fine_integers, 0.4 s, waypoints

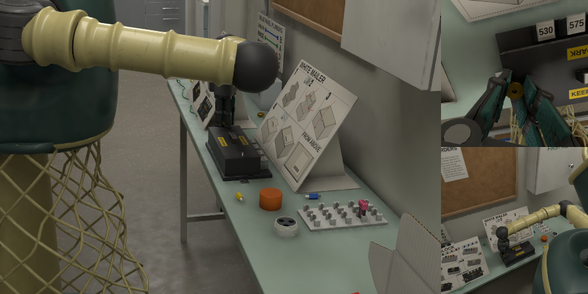R 442 297 940, 0 0 -100, -9 -100 0, 21. Camera 741 -1325 1532, -17 91 -38, 98 20 2
44243,29697,93988,-31376,1417,33,2055

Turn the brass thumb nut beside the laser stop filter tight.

44264,29695,93984,-29758,10070,13,0
